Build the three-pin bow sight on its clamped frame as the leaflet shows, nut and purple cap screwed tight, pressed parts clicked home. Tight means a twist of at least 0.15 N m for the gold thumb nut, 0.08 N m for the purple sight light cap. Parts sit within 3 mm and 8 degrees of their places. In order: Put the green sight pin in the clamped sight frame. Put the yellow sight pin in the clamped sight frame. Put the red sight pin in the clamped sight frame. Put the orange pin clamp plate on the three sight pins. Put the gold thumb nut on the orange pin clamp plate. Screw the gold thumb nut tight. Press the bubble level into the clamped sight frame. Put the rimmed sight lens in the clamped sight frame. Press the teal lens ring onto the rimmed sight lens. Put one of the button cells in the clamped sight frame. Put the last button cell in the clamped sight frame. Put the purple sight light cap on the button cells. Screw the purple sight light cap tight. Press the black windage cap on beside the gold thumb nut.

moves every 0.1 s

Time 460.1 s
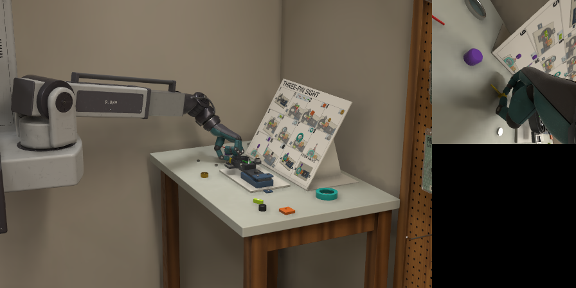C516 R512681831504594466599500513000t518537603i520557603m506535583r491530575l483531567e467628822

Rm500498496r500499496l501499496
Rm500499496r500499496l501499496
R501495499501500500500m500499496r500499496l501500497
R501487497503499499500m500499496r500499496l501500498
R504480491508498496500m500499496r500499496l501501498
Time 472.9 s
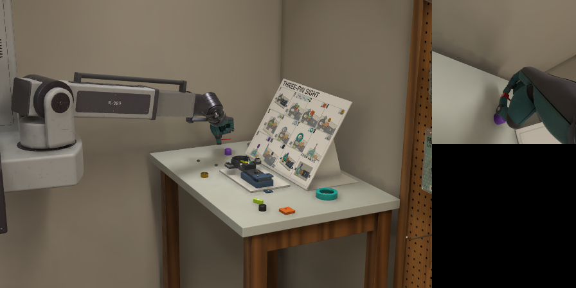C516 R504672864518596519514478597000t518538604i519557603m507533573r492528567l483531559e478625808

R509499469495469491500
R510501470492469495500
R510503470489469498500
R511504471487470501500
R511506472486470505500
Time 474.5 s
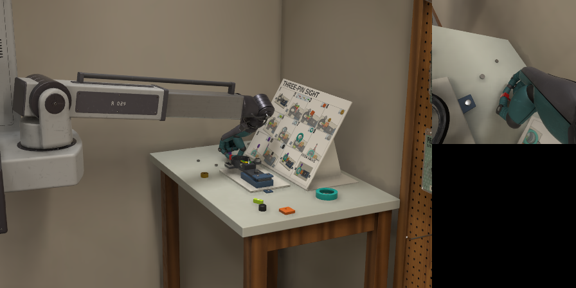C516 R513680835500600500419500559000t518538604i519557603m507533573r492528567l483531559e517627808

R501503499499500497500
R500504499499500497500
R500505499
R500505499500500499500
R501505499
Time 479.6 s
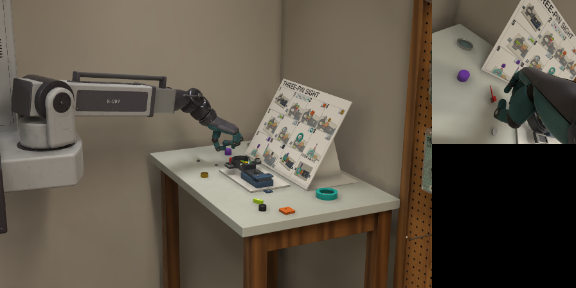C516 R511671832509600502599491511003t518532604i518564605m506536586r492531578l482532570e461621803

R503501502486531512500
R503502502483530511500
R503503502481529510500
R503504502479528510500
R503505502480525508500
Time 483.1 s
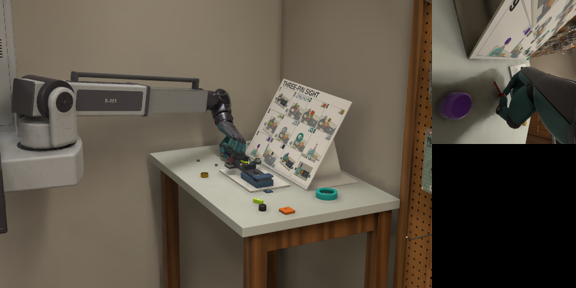C516 R511680832471588463579500439000t518538603i519556603m506534581r492530573l483531565e486630846

Rm500499496r500499496l501500497
Rm500499496r500499496l501500498
R501496499501500499500m500499496r500499496l501500498
R501488497503499498500
R501481493508496494500m500500497r500500496l500501499
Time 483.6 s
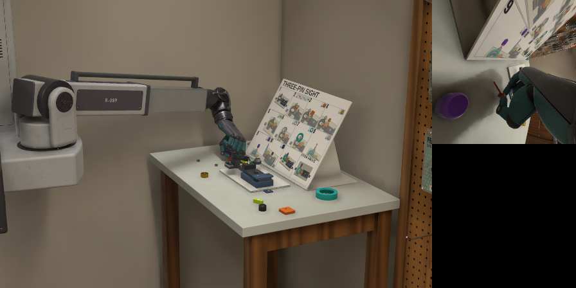C516 R511678832473589464580500440000t518538603i520556603m507532575r492529569l484530560e485628844

R503479486515492488500
R504481480519489483500
R505483477521487480500
R507485475520485480500
R509485473518483480500m500500499r499500498l501500500
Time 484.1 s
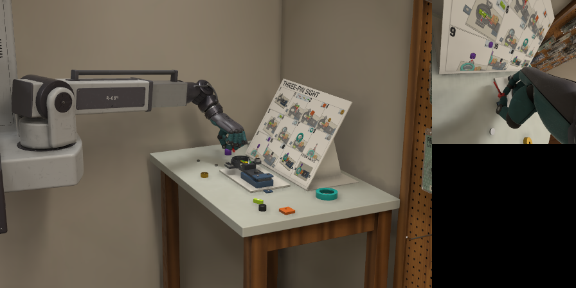C516 R515669823506600494590492457000t518538603i520556603m507532573r492529567l483531559e468618816

R512485470511481482500
R516486467502478486500
R517489466492478490500
R513494467482480493500
R508498469475482494500
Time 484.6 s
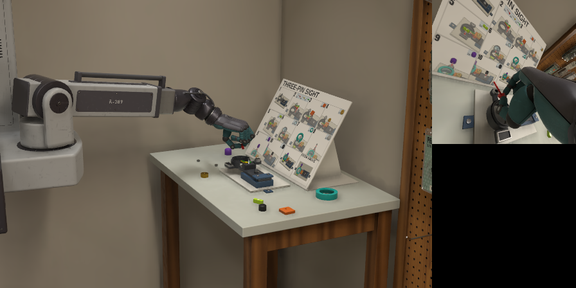C516 R522662808527596500596473490000t518538603i520556603m507532572r492529566l483531559e462618789

R503502471472484494500
R499505473471487494500
R497507477473489494500
R497509482479492495500
R498511488486496497500
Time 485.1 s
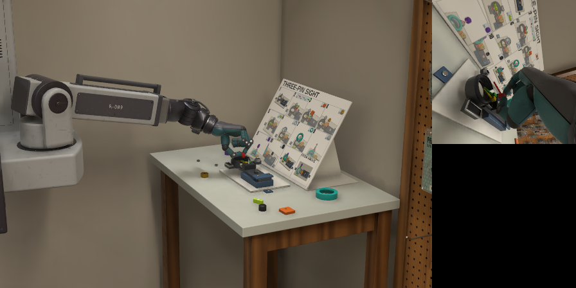C516 R522664793541583463590469531000t518538603i520556603m507532572r492529566l483531559e458625784

R500510494492498499500
R501507497
R501503498499500500500
R501501499
hold
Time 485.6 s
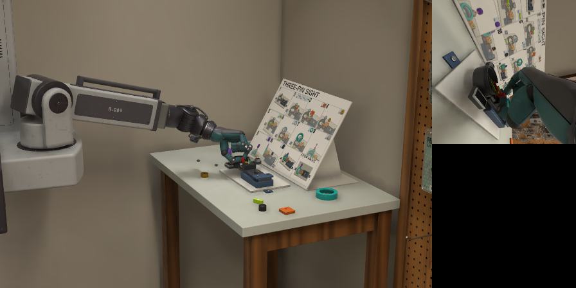C516 R522667790544578455588471537000t518538603i520556603m507532572r492529566l483531559e457628784

Rt501502499r500501498
hold
hold
R502502499501503498500
R502503499502505496500
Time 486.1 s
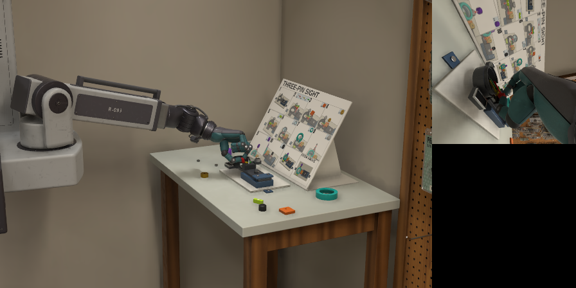C516 R522667790544578455589469535000t518538604i520556603m507532572r492530566l483531558e457629784

R502505499502504496500
R501506499501502498500
R501505499
hold
R501502500501500500500
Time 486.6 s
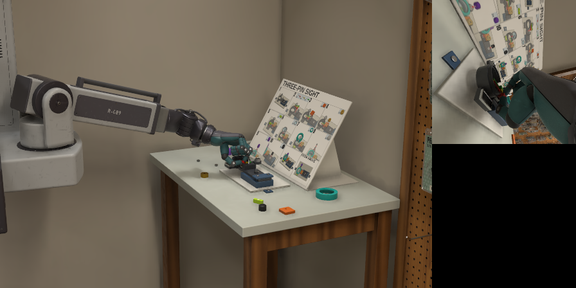C516 R522670790546577455589465531000t518538604i520556603m507532572r492530566l483531558e457632785

R500502500502500501500
R500501499504500502500
R501501499505499503500t500501499i500497498
R501501499505499503500m500500501r499500499l500500502
R501501499504499503500r499500500
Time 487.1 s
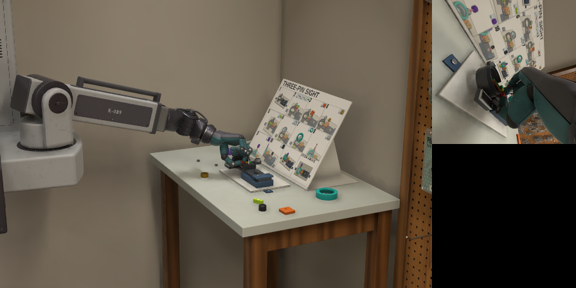C516 R522670790543581461590466529000t518538604i519556603m507532573r492530566l483531559e457630783

Rm500500502
R501500500501500501500
hold
hold
Rt500502499i501496498
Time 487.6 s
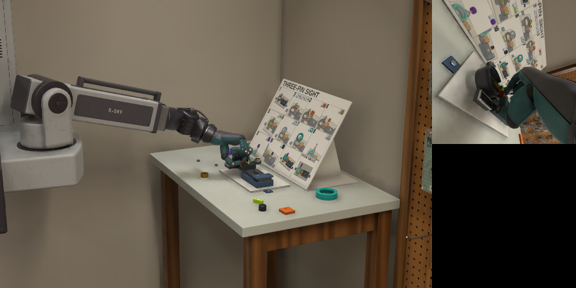C516 R521670790542583463590467529000t518538604i519556603m507532574r492530567l482531559e457629782

Rm500500499r500500498
R502501499l501500500
hold
hold
Ri500497499
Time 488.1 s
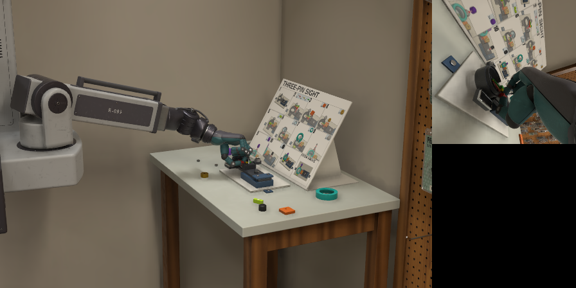C516 R522670790542583463590467529000t518537604i520556603m507532573r492529566l482530559e457629782

Rt500501500i500499500r500500499
Rt500499500i500501500r500500501l500500501
Rr500500501l500500501
Rt500499499i500501500r499500500l500500501
Rt500499500i500501501r500500499l501500500
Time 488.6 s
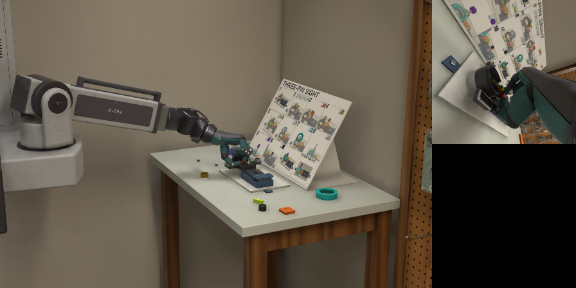C516 R522670790542583463590467529000t518536604i520557602m507532573r492529567l482530560e457629782

Rt500496501i499503501
Ri499504502
Rt500497499i499505501
Rt500501499
Ri500504501
Ri500503502
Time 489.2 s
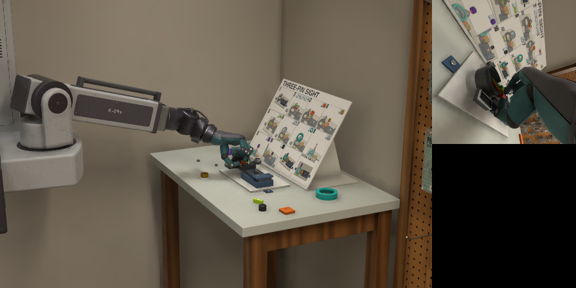C516 R522670790542583463590467529000t518534604i519560602m507532573r492529567l482530559e457629782

R503500500
R504499500
R505500501i500503503
hold
R504501501i500502501m500501503r500500502l500500502
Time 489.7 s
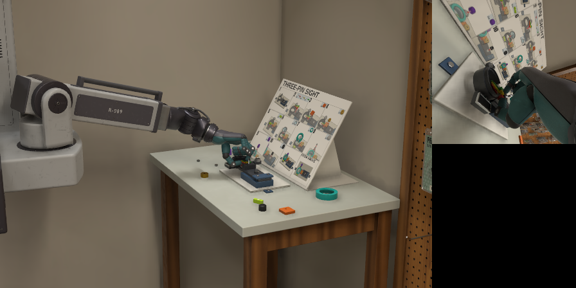C516 R523670791542583463590467529000t518534604i519562605m507532573r492529567l482530559e458629783

R503501500m500501504r500500503
R503501500l500500502
R502499499i500499499l500500502
R502498499
R501496499
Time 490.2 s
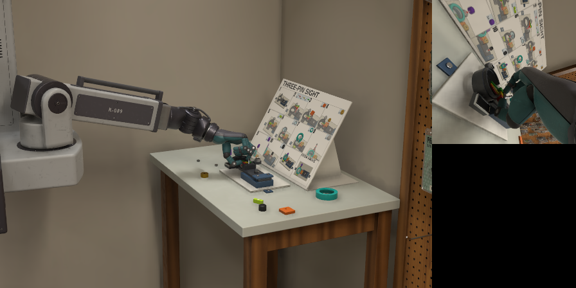C516 R523669791542583463590467529000t518533604i519562604m507533577r492529570l482530562e459629783

R500495499
Rm500500502r499500501l500501502
Rt499500500i499500500m500501506r499501503l500502504
Rm500502507r499501506l500502504
Rm500502506l500501504
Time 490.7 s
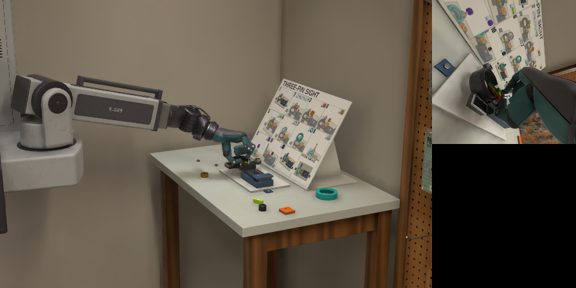C516 R523668791542583463590467529000t518534604i518562604m507534583r491530574l482532566e458628783

Ri500500501r500501503
Rm500501503r500501502l500501502
R502498499t500498500i500502501r500501502l500501502
R503491498502501500500t500494500i499505500l501500503
R505484496504503501500t500491501i499508501
R511482489511508502500t499490501i498510500
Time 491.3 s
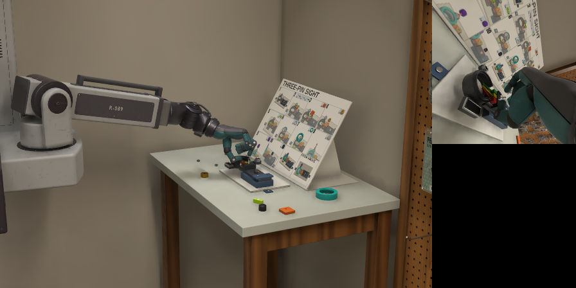C516 R524664790541584464591467526008t517528604i518567605m507536587r491532578l482532570e459624782

R518483481519512504500t499490502i499511500
R521489475522516504500i499508500
R522494471522518504500
R522499468522519503500
R520502464520519501500
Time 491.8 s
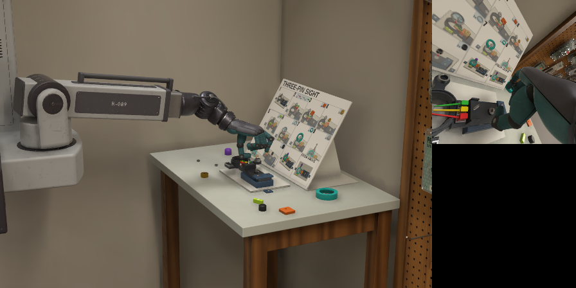C516 R533660779529595487595470490023t517519606i517577605m507536587r491532578l482532570e471616771

R516505459517518499500
R513508456515518497500
R511511454512518496500
R510512453510518496500
R509512452508518499500
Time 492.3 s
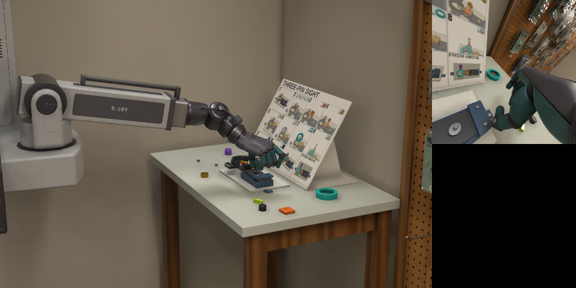C516 R541664754532594507582476448023t516518606i516578605m507536587r491532578l482532570e477620754

R509513452505517502500
R511513453503517506500
R512513455502518510500
R513512458500518514500
R513512462499517517500
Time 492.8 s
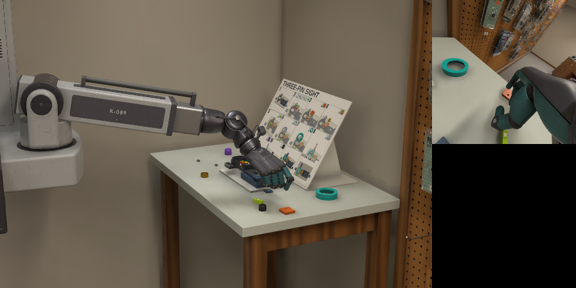C516 R545671731524597506564488424023t516518606i516578605m507536587r491532578l482532570e490622742

R512512468498514516500
R510512475497511514500
R507511485498507510500
R504510492498504506500
R502507497
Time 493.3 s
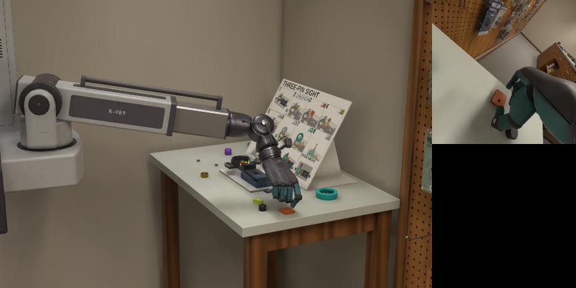C516 R549677717501600500548500412023t516519606i516578605m507536587r491532578l482532570e507623737

R501504499
R501502500500500500500
hold
hold
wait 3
R501505500
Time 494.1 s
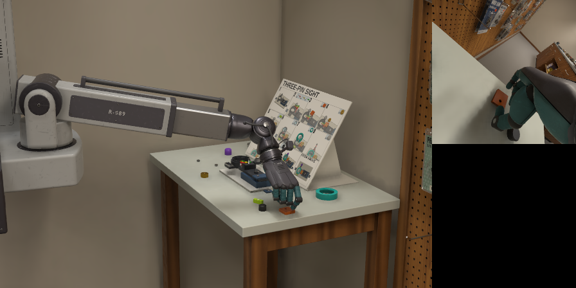C516 R549679717500600500548500412023t516519606i516578605m507536587r491532578l482532570e508624737

R501509499500499500500
R501510499
R501508500
R501504500
hold
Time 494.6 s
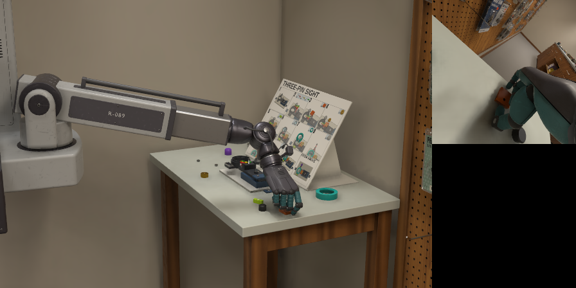C516 R549682717500600500548500413023t516519606i516578605m507536587r491532578l482532570e508628736

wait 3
Rt500503499i500496500
Rt500504498i500495500
Rt501504498i501495500
Rt501504499i501495500
Rt501505500i501495500
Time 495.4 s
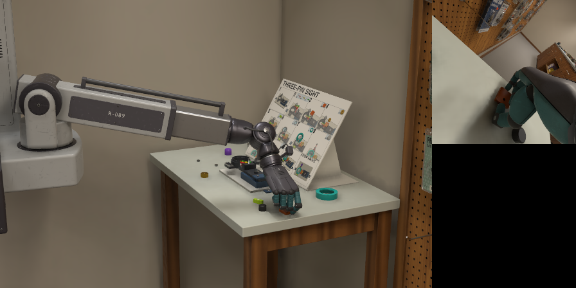C516 R549682717500600500548500412015t517523604i517572605m507536587r491532578l482532570e508628736

Ri500495500
R500501500t500500499i500499499
Rt500502499i501496498m500500498r500499497l500500499
Rt500505498i501493497m500498496r500499496l501499496
R501501500t500506499m500498496r500499496l502499496
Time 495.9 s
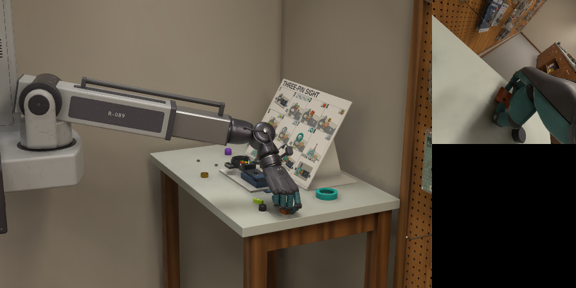C516 R549683717500600500548500413013t517524604i517570605m507535584r491531576l482531567e508628736

Rt500507498i501493498m500498496r500499496l502500496
R501502500m500498496r500499496l502500496
Rm500498496r500499496l501499496
Rm500499496r500499496l501499496
Rm500499496r500499496l500499496
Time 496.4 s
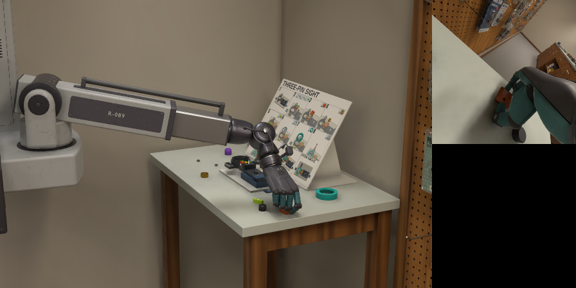C516 R549683717500600500548500412012t517524604i518570605m507532578r492529571l484530561e508628736

Rm500499496r500499496
Rm500499496r500499496l500500498
Rm500500496r500500496l500501499
Rr500500496l500501499
R501497501500499500500
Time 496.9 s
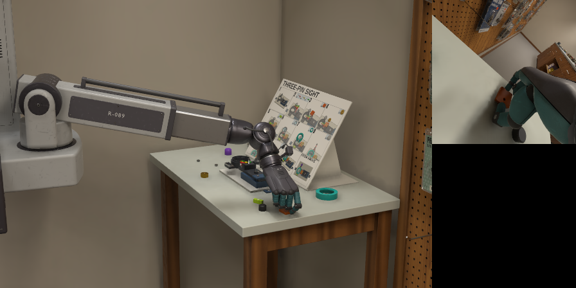C516 R549682717500600500548500413011t517524604i518570605m507532573r492529566l483531557e508628736

R500491503500496499500m500501498r500500496
R499487509500489496500
R497487516500480493500
R496489522499474491500
R495491525498471490500
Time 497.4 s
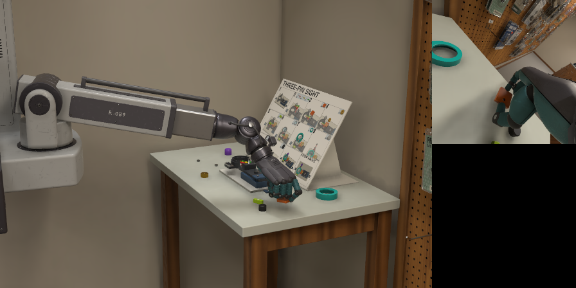C516 R548677723509600500570494429012t517524604i518570605m507532571r492528565l483531556e497624737

R495492526497469490500
R495492525496468490500
R494492525496469491500
R493493526496469492500
R493493526495469492500
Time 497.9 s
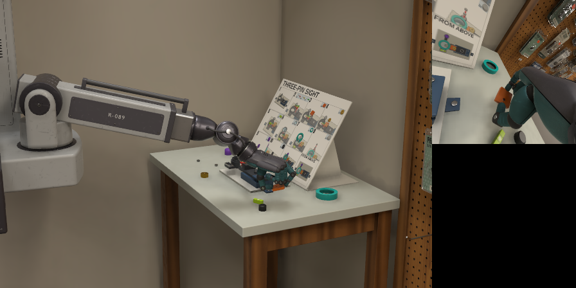C516 R546672738525597502595476480012t517524604i518570605m507532571r492528564l483531556e482625736

R493491526494469492500
R493490525493469494500
R493491525493469495500
R492490526493469496500
R491490527493469497500
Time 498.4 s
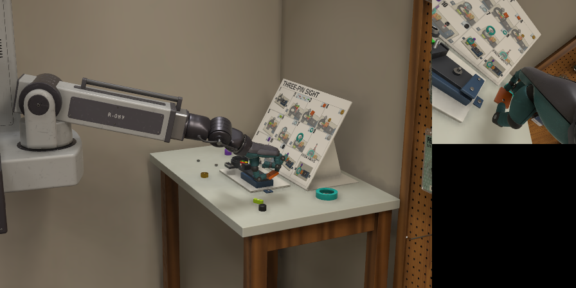C516 R541666753533594505585468543012t517524605i518569605m507532571r492528564l483531556e478623733

R491490527493469498500
R491491527492469499500
R491491527492468501500
R490492527492468502500
R490493527492469504500
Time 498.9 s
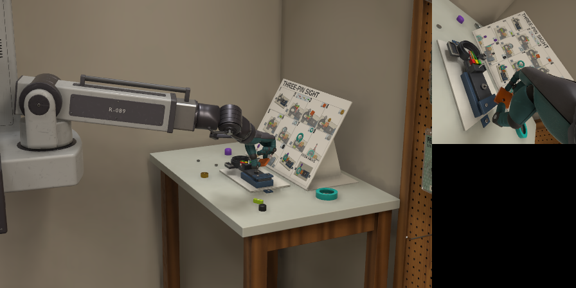C516 R536662766530595507551478583012t517524605i518569605m507532571r492528564l483531556e485617735

R490495527491469505500
R491496526491469506500
R491497527492469508500
R491498526493469509500
R491499526493469510500t501507497m500500499
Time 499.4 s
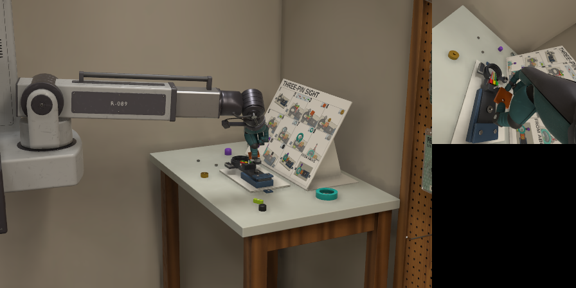C516 R529660782514599504493497600011t517525605i518569605m507532571r492528564l483531556e501610746

R492501524494472510500
R493504521495475510500
R494507516497481508500
R497509509498489506500
R499508504499495503500
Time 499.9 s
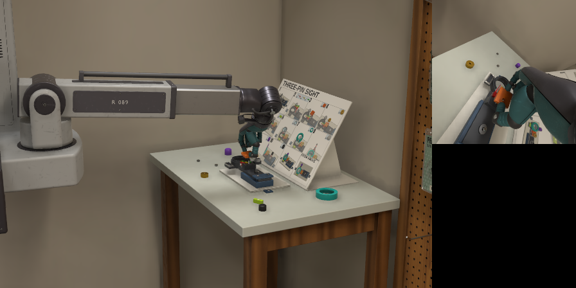C516 R525663791501600500460501592011t518525605i518570605m507532570r492528564l483531556e515611760

hold
R501501500501500501500
R501500499
hold
hold
hold
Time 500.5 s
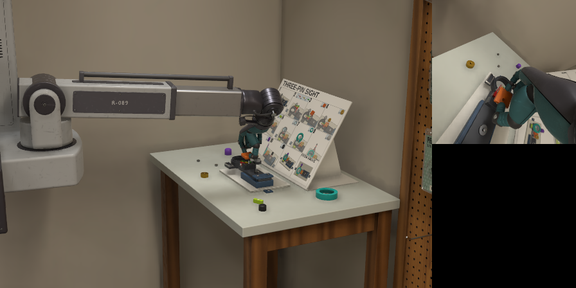C516 R525664791500600500459500591011t518525605i518570605m507532570r492528564l483531556e516612760

R500500500496500499500
R500501500492500499500
R500501500493501499500
R501501500495501499500
R501503499497500499500
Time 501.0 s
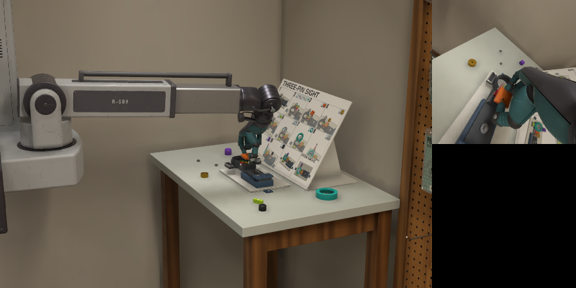C516 R525664791501600491460509591011t518525605i518570605m507532570r492528564l483531556e515611764

R500504499
R500505500
R501506500
R501507499i500494499
R500506499
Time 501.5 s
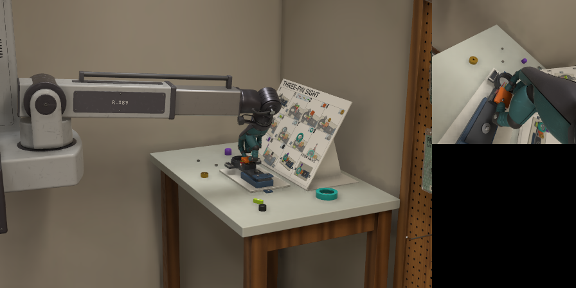C516 R525667791502599489460511591011t518525605i518570605m507532570r492528564l483531556e515613764

R500505500
R501504500
R501503499
R501502499
hold
hold
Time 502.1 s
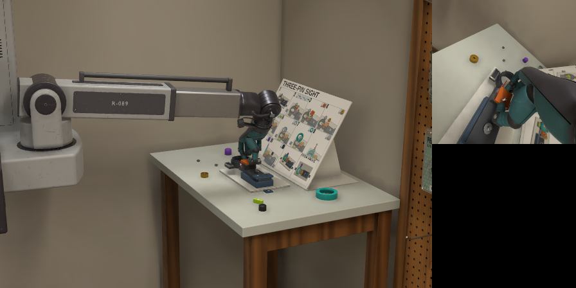C516 R525669790502599490460510591012t517525604i517571606m507532570r492528565l483531556e515615764

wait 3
Rt500504499i500497499r500500499
Rt499500500i500501500r500500501l501500500
Rt500499500r499500500l500500499
Rr500500499l499500500
Rt500498500i500501500r500500499l500500501
Rl500500501
Rt499495502i499506500m500500501r500500501
Rm500501508r500501505l500500505
R500500500t499497501m500501511r500501506l500500509
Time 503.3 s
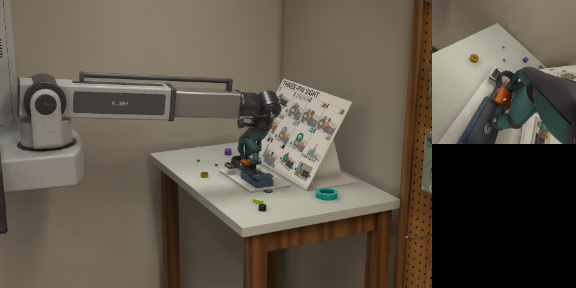C516 R525670790502599489460510591021t517519606i516577606m507533574r492529568l482531559e515615764

Ri500501499m500502511
Rm499503508r500501503l500501507
R501498499m499503506r500501503
R501496499r499501503l500502504
R501495499r499501503l500501502
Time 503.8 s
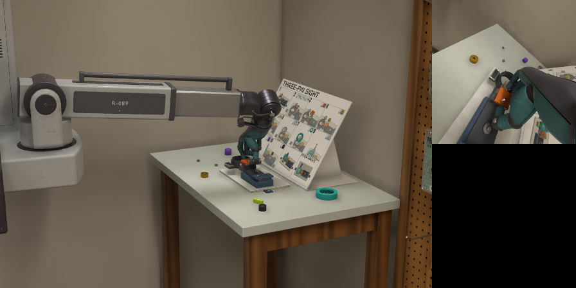C516 R525669790502599489460510591023t516519606i516577605m506536585r492530574l482532567e515614764

R500496500m500500501r499501503l500501502
hold
Rr500500502l501500502
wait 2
R500491499t500503498i500497500l500500501
R498484499501500499500t500501500i500499500
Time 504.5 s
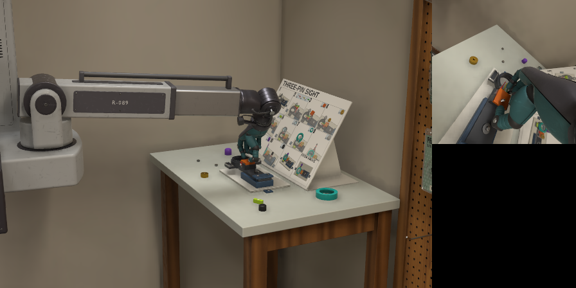C516 R525667790502599489460510591023t516519606i516577605m506536586r491531578l482532570e515612764

R488487499506502494500t500504499i500496499m500499498r500499497l501500499
R477495499510504490500t500502499i500498500m500500501r500500499l501501501
R464503499513506488500t500501500i500499500m500501501l501501501
R457510502513507489500t501503499i501496499m500500499r500500498l501500499
R454515505508509497500t501500500i500499500m500501501r500500499l500500501
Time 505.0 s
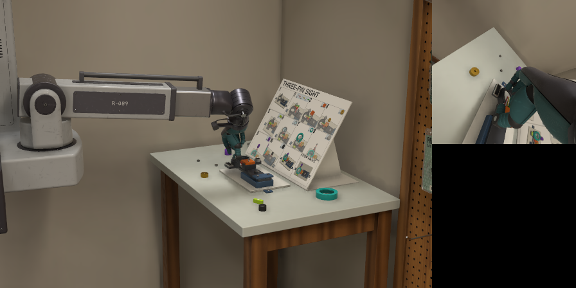C516 R511665791519598506469500595017t517523605i517574605m506536586r491531578l482532570e490613756

R455518508502509506500t500502499i500497499m500500499l501500500
R462518508497508511500t500499500i500500501m500501501r500500501l500501502
R470516507495506513500
R481516504496504511500
R490514502497502507500m500500501
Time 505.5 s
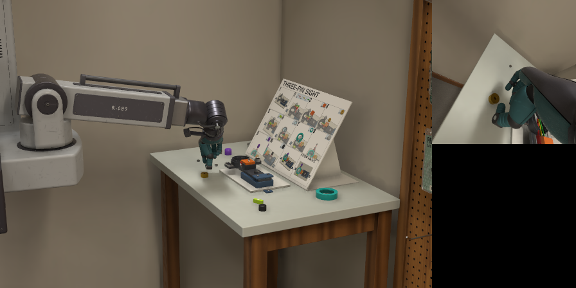C516 R492674795503600501482500598016t517523604i517573605m506537586r491531579l482533571e476620759

R497510501498501504500
R500505500
hold
hold
hold
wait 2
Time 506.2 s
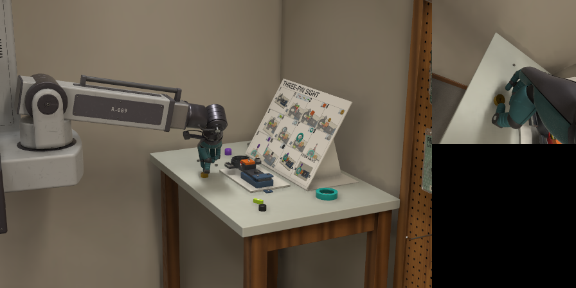C516 R490677795500600499483501599016t517523604i517573605m506536587r491531579l482533571e476622760

R502506500
R502512499501500500500
R501513499
R501510499
R501505500
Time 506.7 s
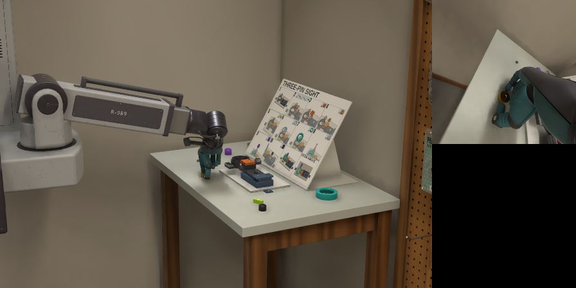C516 R491682795500600500483500599016t517523604i517573605m506536587r491531579l482533571e476626760

hold
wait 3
Rt500503500i500496500
Rt500505500i500495500
Ri500495500
Ri501495500
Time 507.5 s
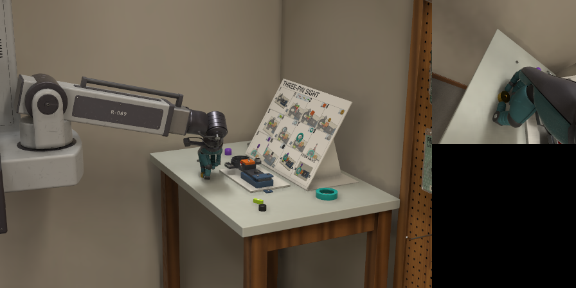C516 R491682795500600500483500599010t517527604i517568605m506536587r491531579l482533571e476627760

Rt501502500i501495499
Ri501495499
Rt500499499i500499499r500500499
Rt500501498i500497498m500499498r500499498l501499499
Rt500505498i501495498m500498496r500499496l501499496
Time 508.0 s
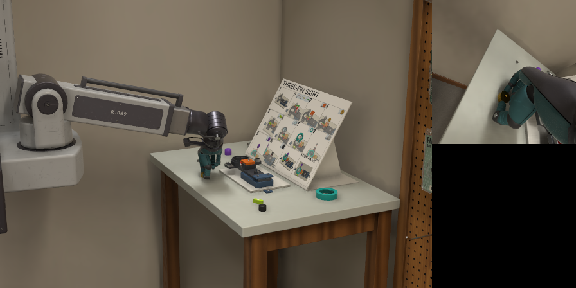C516 R491682795500600500483500599008t517527604i518565605m506536587r491531578l482532570e476627760

Rt500506498i501494497m500498496r500499496l502499496
Rt500506498i501493497m500498496r500499496l502499496
Rt501506498m500498496r500499496l502500496
Rm500498496r500499496l501499496
Rt500506497m500499496r500499496l501499496
